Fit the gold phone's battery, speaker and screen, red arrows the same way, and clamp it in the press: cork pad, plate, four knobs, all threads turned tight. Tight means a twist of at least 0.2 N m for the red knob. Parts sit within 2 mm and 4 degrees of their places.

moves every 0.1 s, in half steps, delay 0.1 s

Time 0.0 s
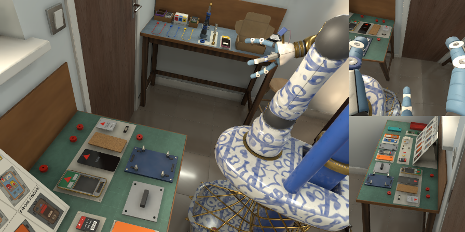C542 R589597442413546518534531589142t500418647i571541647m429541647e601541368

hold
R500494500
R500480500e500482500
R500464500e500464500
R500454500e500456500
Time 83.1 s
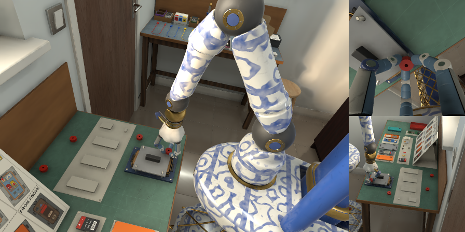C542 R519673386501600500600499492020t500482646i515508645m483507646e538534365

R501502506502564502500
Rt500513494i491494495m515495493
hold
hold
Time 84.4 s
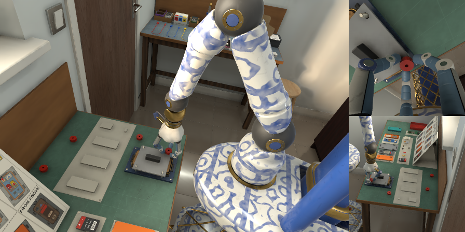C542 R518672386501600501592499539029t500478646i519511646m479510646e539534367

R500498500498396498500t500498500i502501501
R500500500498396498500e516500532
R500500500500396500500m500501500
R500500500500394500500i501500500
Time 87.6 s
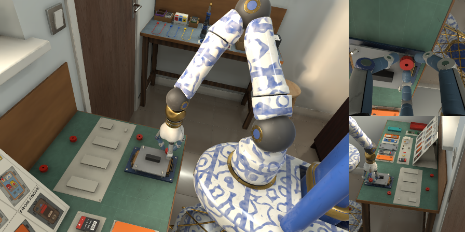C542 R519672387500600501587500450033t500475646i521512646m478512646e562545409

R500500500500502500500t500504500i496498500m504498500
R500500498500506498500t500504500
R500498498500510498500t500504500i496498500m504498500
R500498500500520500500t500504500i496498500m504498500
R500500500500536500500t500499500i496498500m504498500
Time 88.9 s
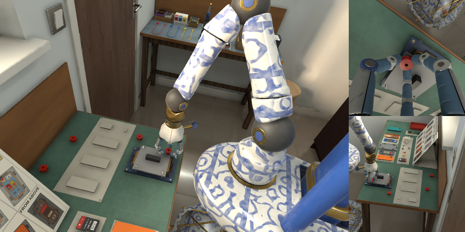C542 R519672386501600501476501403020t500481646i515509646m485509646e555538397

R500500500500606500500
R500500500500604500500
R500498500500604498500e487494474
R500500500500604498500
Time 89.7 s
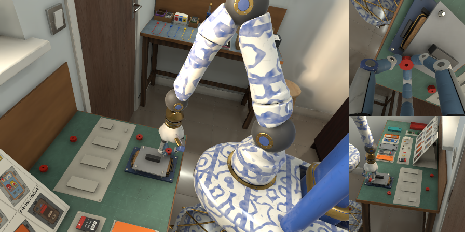C542 R518672386501600501407501535020t500481646i515509646m485510646e547534383

R500500500502604500500
R500500500502604502500
R500500500502604502500
R500500500500604500500
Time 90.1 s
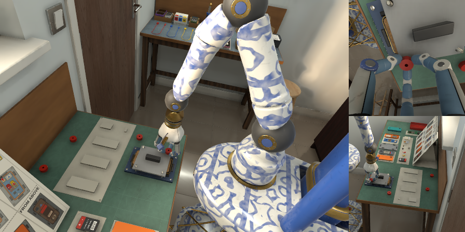C542 R518673386501600501451500587020t500481646i515509645m485510646e545534378

R500500498500604500500
R500500498502604502500e491500481
R500500500502604502500
R500500500500602500500
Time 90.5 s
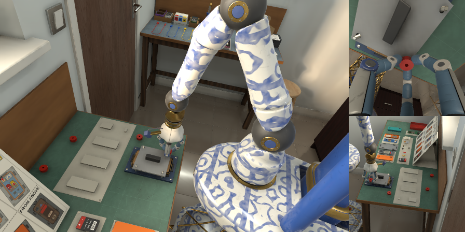C542 R519673386501600501528499596020t500482646i515509646m485510646e542534373

R498500500500602500500
R498500500502604502500
R500500500502604502500
R498500500500604502500
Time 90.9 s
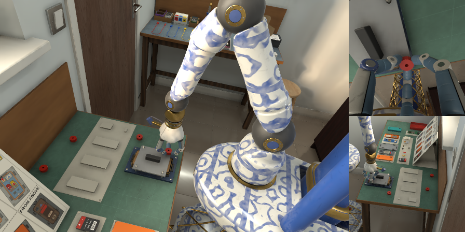C542 R519673386501600501592499539020t500482646i515509646m485510646e539534367

R498500500500604500500
R498500500502596500500m514492493
R498500500502560500500
hold
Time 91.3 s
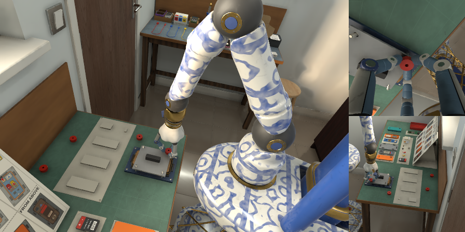C542 R518673386501600501595499468020t500482646i515510646m485511646e537535362

hold
hold
R500500500t500505498i492496497m507495497
R500500498500494500500t500499500i499500500m501500500
R500500498500484500500i501500500m499500500
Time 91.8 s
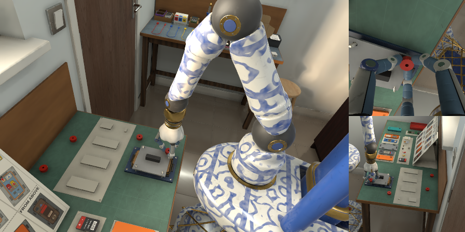C542 R518673386501600501593499464020t500482646i515510646m485511646e536535362

R500500498500470500500t500498500i501500500m498501500
R500500500500440500500t500498500i501500500
R500500500498410498500t500497500i502501499m498502500
R500500500498396498500i503501499m497502500
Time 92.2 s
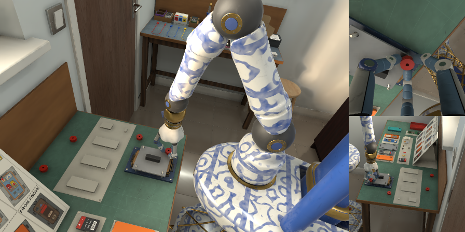C542 R518673386501600501600499498025t500479646i518511647m483512646e538534365

R500500500500394500500
R500500500500396500500t500499500
R500500500498396498500t500499500m498500500
R500500500498396498500t500498500i501500501m498499500e516498532
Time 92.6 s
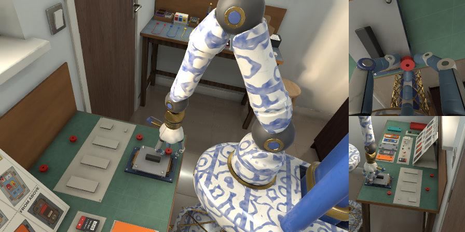C542 R518673386501600501571498570031t500477646i520512646m481514646e540534370

R500498500498396500500
R500498500498396500500
R500500500500396500500i501500500m499500500
R500500500500394498500
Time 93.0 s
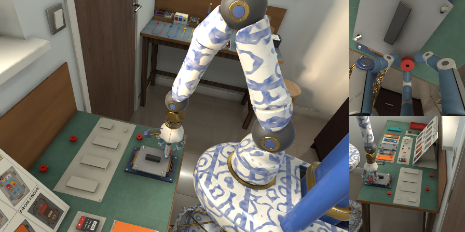C542 R518673386501600501499499600033t500475646i521512647m479513646e543534375

R500500500500394498500
R500500500498396500500
R502500500498396500500
R502500500500396498500
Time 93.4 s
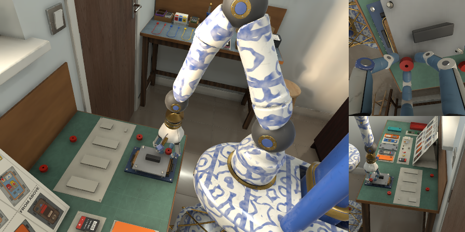C542 R518673386501600501428500569034t500475646i522512646m479513646e546534381

R500500500500396498500
R500500500498396500500e516506536
R502500500498396500500
R500500500500396500500
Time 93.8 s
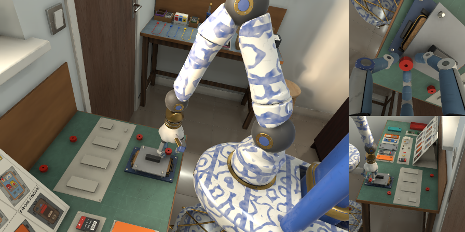C542 R519673386501600501400501496033t500475646i521512646m479513646e549535387

R500500500500396500500
R500500500500396500500
R500498500500394498500
R500498500500394498500
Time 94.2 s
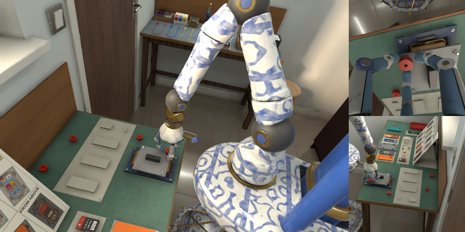C542 R519673386501600501433501426034t500475646i522512646m479513646e552537393

R502500500498396500500e521516539
R502500500498396500500
R500500500500396500500
R500500500500394500500
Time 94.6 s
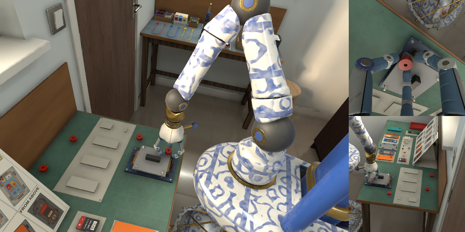C542 R519673386501600501496501400034t500475646i522512646m479513646e556539400

R500500500498394500500
R500500502498396500500
R500498502500402500500e519520529
R500498500500438502500
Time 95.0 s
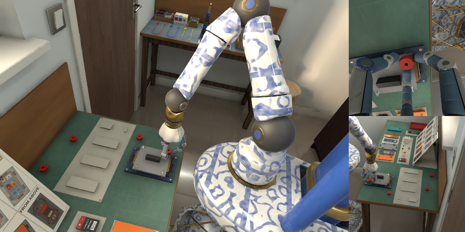C542 R519673386502600501569499427033t500475646i522512646m479513646e559543406

hold
R500500500500498500500
hold
Rt500502500i498499500m502499500
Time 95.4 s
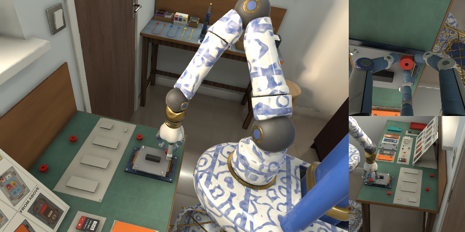C542 R519673387501600501586500449033t500475646i522512646m479513646e561545409

Rt500504500i496498500m504498500
R500500498500502500500
R500500498500506500500t500504500i496498500m504498500
R500500500500510500500t500504500i496498500m504498500
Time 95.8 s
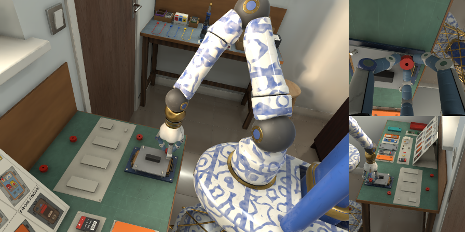C542 R519673386501600501585500447026t500479646i518510646m482511646e561545408

R502500502500520500500t500499500i500501500m504497500
R502500500500536500500i501501500m504497500
R500500500500564500500t500503499i497498499m502498499
R500500500500590500500t500508497i491495496m506496496
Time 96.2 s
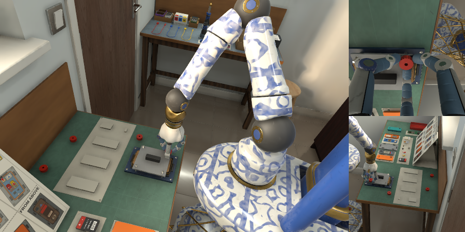C542 R519673386501600501566500425024t500478646i518511647m485509647e559543406

R500500500502602500500t500512496i486492494m512493493e483484474
R500500500502604500500t500513495i485492492m514491491
R500500500500604500500t500512495m514491492
R500498498500604500500i487492493
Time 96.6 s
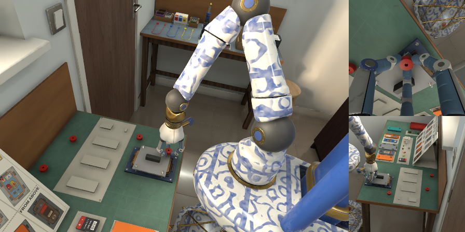C542 R519673386501600501494501400020t500481646i515509646m485509646e556539400

R500498498500606500500
R502500500500604500500
R502500500500604500500
R502500498500604500500
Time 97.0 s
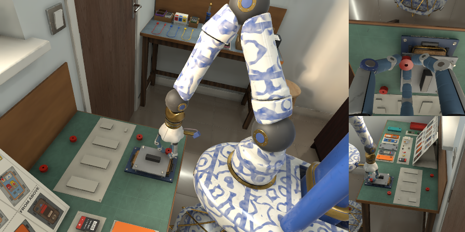C542 R518673386501600501425501434020t500481646i515509646m485509646e552536392

R502500498500604500500
R502500498500604500500e488494476
R502500498500604500500
R502500498500604500500
